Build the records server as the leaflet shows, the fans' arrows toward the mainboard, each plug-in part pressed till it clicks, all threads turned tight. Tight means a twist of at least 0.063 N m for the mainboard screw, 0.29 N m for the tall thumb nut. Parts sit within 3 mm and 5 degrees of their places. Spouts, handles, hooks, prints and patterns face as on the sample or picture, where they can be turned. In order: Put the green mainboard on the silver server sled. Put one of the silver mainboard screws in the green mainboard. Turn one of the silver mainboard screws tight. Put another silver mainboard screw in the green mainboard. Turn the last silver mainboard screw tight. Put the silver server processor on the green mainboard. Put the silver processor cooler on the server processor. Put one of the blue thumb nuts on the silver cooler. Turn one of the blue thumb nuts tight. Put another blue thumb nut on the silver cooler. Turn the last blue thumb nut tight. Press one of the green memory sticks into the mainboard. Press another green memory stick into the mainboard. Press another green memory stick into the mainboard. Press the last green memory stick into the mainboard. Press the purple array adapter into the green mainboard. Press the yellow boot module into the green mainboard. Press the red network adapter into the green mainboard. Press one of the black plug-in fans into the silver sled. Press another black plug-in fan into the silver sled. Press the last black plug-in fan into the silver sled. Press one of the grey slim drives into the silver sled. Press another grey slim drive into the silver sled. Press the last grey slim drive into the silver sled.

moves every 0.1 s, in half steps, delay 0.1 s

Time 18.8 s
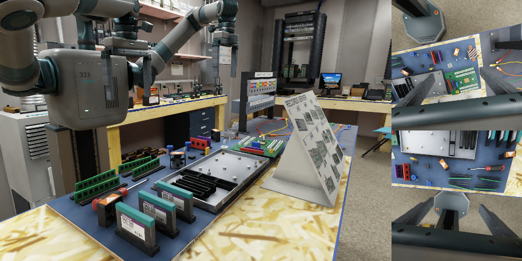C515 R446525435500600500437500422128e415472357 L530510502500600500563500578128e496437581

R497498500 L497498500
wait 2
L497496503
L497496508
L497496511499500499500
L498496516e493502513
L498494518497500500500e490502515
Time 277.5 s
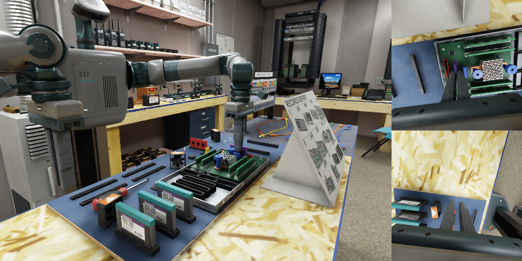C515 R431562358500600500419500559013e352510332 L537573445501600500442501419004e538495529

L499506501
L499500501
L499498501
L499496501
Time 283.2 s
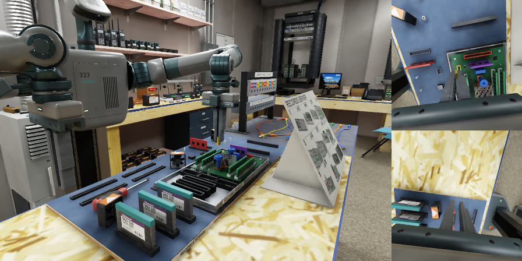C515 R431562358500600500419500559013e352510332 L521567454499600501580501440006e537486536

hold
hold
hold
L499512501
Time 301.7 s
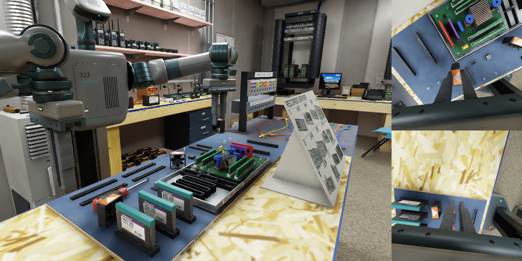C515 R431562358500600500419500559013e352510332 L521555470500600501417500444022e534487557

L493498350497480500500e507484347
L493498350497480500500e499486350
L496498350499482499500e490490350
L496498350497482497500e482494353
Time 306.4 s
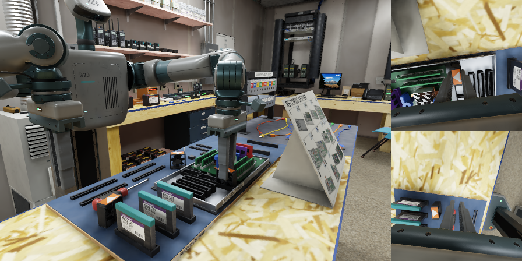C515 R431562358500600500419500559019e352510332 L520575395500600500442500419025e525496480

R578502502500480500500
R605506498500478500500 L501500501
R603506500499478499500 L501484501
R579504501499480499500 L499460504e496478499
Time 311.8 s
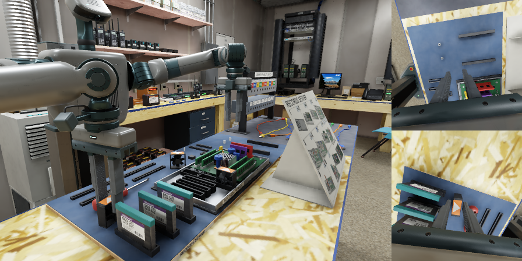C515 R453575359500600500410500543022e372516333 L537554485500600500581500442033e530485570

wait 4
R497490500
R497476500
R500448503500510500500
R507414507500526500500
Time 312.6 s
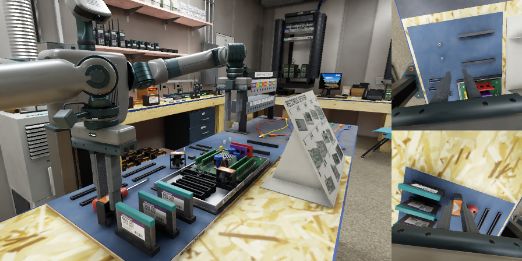C515 R453573358500600500410500543022e372516333 L537554485500600500581500442033e530485570

R525398523500544500500
R550402546500558500500e572432513 Le501498496
R577428567500568500500e600426525
R595458583500574500500
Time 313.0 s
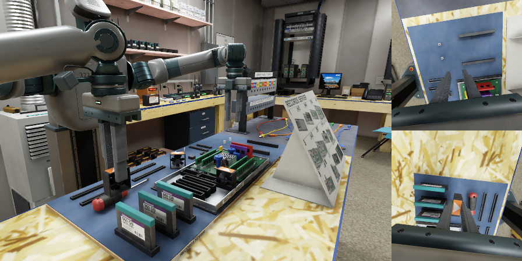C515 R458558363500600500424500565022e378508334 L537554485500600500581500442033e530484570

R605482590500580500500
R609494594500584500500
R609498594499586499500
R609498594499588499500
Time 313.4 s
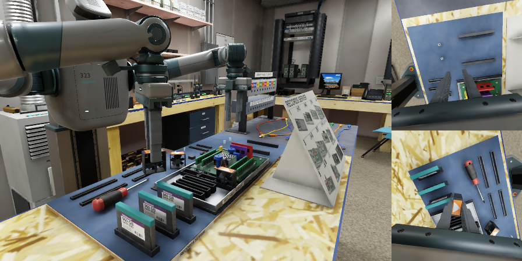C515 R477554378499600500462499593022e398500341 L537554485500600500581500442033e530484570

R609498594500586497500
R609500594500586497500
R601514589500582497500
R591536579499578499500
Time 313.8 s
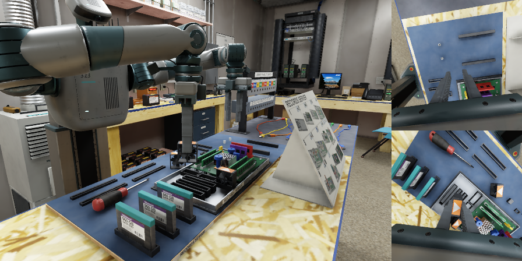C515 R496554395499600500512500599022e419498353 L537554485500600500581500442033e530484570

R566552559499570499500
R539554534500562497500
R515540513500548497500
R501522504
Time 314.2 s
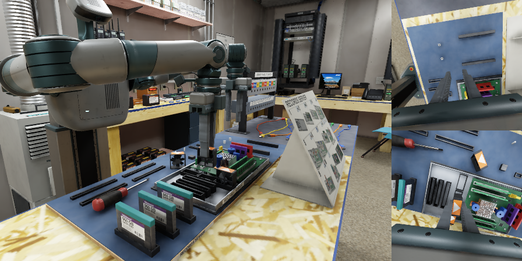C515 R507563404499600500551500586022e432501364 L537554485500600500581500442033e530484569

hold
R497500500500504500500
hold
hold
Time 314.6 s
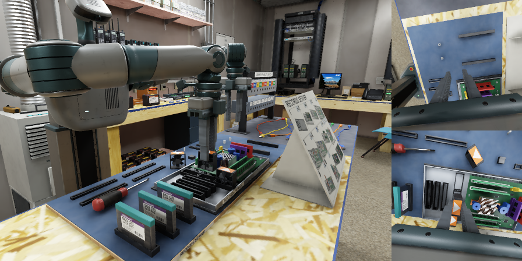C515 R507565405500600500558500582022e432503364 L537554485500600500581500442033e530484570

R497512497
R497528497
R497538497
R497538500
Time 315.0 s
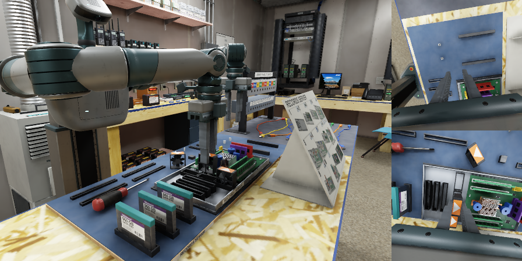C515 R507567404500600500558500581022e433504364 L537554485500600500581500442033e530484570

R497534500
R497530500
R497528500
R497530500
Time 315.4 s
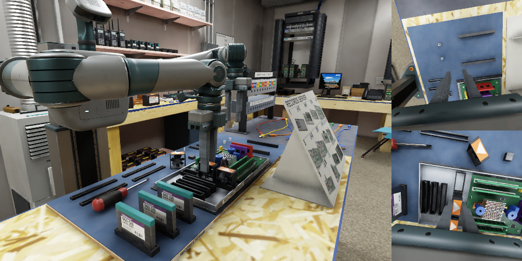C515 R507574404500600500558500581022e433508364 L537554485500600500581500442033e530484570

R497532500
R497538500
R497540500
hold
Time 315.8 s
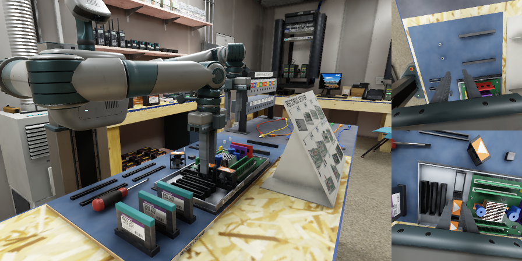C515 R507574404500600500558500581022e433509364 L537554485500600500581500442033e530484569

hold
hold
R497522500
R497508500
R497500500
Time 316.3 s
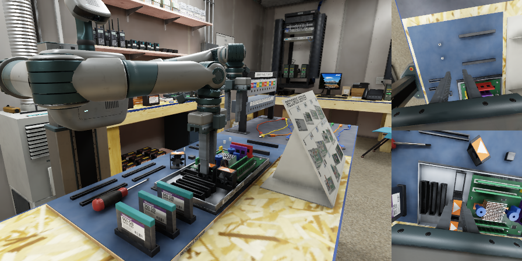C515 R507574404500600500558500581022e433509364 L537554485500600500581500442033e530485569

R497496500
R497494500
hold
hold
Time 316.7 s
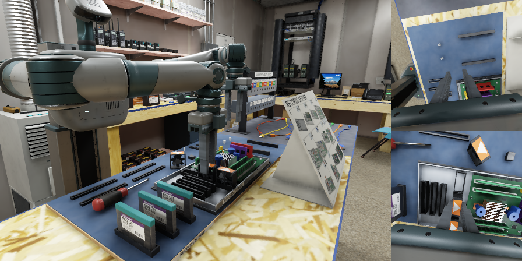C515 R507574404500600500558500581022e432509363 L537554485500600500581500442033e530485569

hold
R497496500500500500511
R497498500
hold
R497498500
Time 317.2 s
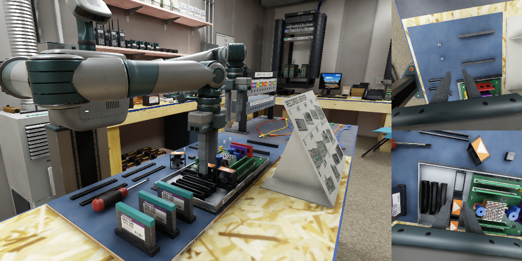C515 R507574404500600500558500581033e432508363 L537554485500600500581500442033e530484570

R497482500
R494464503500498500500
R479438521500484500500
R457428545500468500500
R430442571500450500500
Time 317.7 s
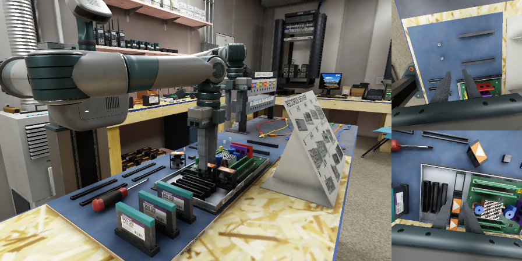C515 R506568406500600500554500584033e432504363 L537554485500600500581500442033e530484570

R409470592500436500500
R400492601500428500500
R401502599500426500500 L497498500
R419504583501432501500
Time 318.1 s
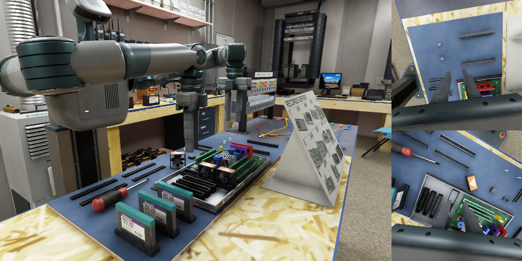C515 R491562421501600499520501598033e431502362 L537554485500600500581500442033e530484570

R440504559501440501500
R466502534501460501500
hold
R493500504501494501500
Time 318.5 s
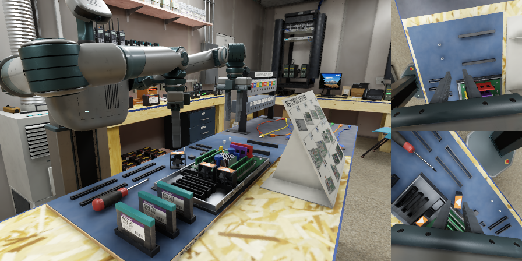C515 R482563430501600499490501599033e431503363 L537554485500600500581500442033e530484570

hold
hold
hold
R503514500
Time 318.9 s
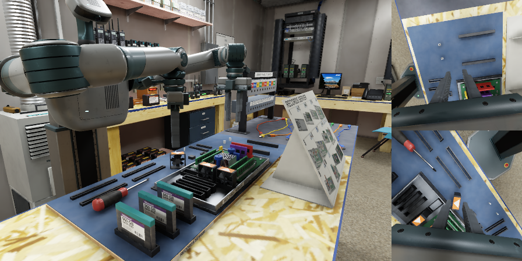C515 R482563431500600500487500599033e431503363 L537554485500600500581500442033e530484570

R507532501e506516503
R507546501 Le501498499
R504550501
R500548500
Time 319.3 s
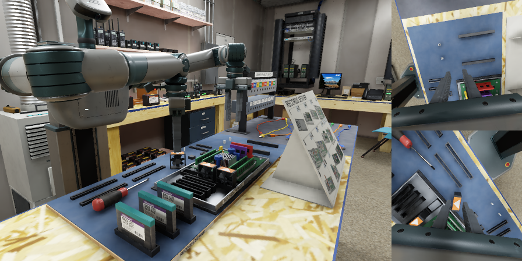C515 R483569431500600500487500599033e432505363 L537554485500600500581500442033e530483570

R500538500
R497524500
hold
R497502500
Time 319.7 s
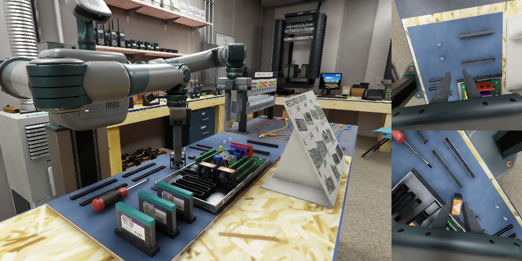C515 R483575431500600500487500599033e432510363 L537554485500600500581500442033e530484570

hold
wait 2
R497498500500500500467
hold
hold
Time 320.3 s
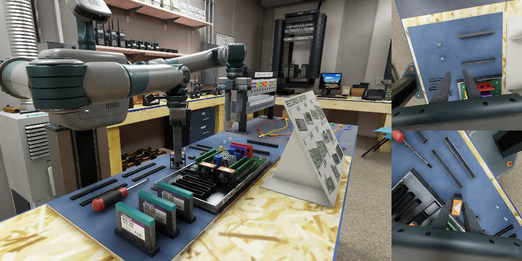C515 R483575431500600500487500599022e432511363 L537554485500600500581500442033e530484570

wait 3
R497490500
R497474500
R499458499500486500500
R499448499500462500500
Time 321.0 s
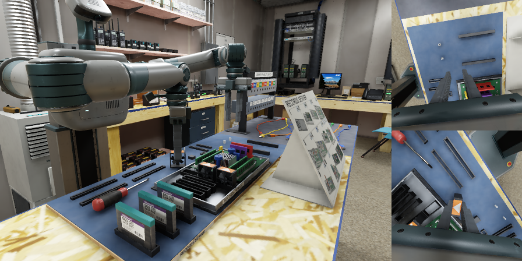C515 R483573431500600500487500599022e432510363 L537554485500600500581500442033e530484570

R500444494500436500500
R503440489500418500500
R510442479500406500500
R517448469500398500500
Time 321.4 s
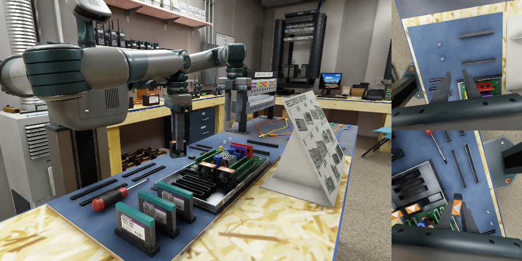C515 R484564430500600500451500587022e432504363 L537554485500600500581500442033e530484570

R522460459500392500500
R527474451500386500500
R530488445500382500500
R530500445500380500500
